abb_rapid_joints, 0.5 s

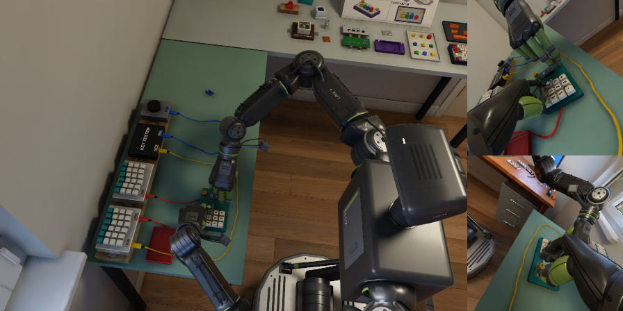R joints 98 58 -114 106 124 -44 -55, 421 -171 55, -1 6 -100, 12 99 6, 21, tips 15 28 124, 24 65 125, 6 65 125, -10 41 66, -21 39 59. L joints 50 7 -46 76 68 -75 -41, 498 -69 12, 1 -10 -99, -7 99 -10, 0, tips 33 -78 94, 28 -110 121, 6 -40 64, -10 -38 59, -22 -38 55. Torso joints 407. Base. Camera 380 390 1140, 3 -55 -84, -99 -12 4
T_ROB_R: MoveAbsJ [98.2,58.2,-114.2,106.4,123.8,-43.7,-54.7], vmax, fine, tool0;
T_ROB_R: g_MoveTo 21.4;
T_ROB_R: Set_thumb [14.5,28.4,124.5];
T_ROB_R: Set_index [24.0,64.5,125.5];
T_ROB_R: Set_middle [6.3,65.0,125.2];
T_ROB_R: Set_ring [-9.8,40.5,65.6];
T_ROB_R: Set_little [-21.3,38.9,59.3];
T_ROB_L: MoveAbsJ [50.1,7.3,-46.4,75.8,68.1,-74.8,-41.4], vmax, fine, tool0;
T_ROB_L: g_MoveTo 0.0;
T_ROB_L: Set_thumb [33.1,-78.1,94.4];
T_ROB_L: Set_index [28.5,-110.2,121.3];
T_ROB_L: Set_middle [5.7,-40.1,64.4];
T_ROB_L: Set_ring [-10.1,-37.7,58.6];
T_ROB_L: Set_little [-22.2,-37.8,54.5];
Set_torso [407.0];
Set_base [0.0,0.0,0.0];

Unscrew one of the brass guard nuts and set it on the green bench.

T_ROB_R: MoveAbsJ [108.1,61.1,-126.7,121.4,79.5,-28.5,12.5], vmax, fine, tool0;
T_ROB_R: g_MoveTo 21.5;
T_ROB_R: Set_thumb [14.7,28.5,124.5];
T_ROB_R: Set_index [23.9,64.2,125.6];
T_ROB_R: Set_middle [6.2,64.4,125.3];
T_ROB_R: Set_ring [-9.8,40.0,65.7];
T_ROB_R: Set_little [-21.1,39.3,58.9];
T_ROB_L: MoveAbsJ [50.7,7.2,-48.1,74.9,67.2,-74.9,-40.8], vmax, fine, tool0;
T_ROB_L: Set_thumb [33.0,-78.9,94.5];
T_ROB_L: Set_index [27.2,-99.8,124.5];
T_ROB_L: Set_ring [-10.2,-37.6,58.9];
T_ROB_L: Set_little [-22.0,-37.9,54.4];
Set_base [0.0,-0.1,0.0];
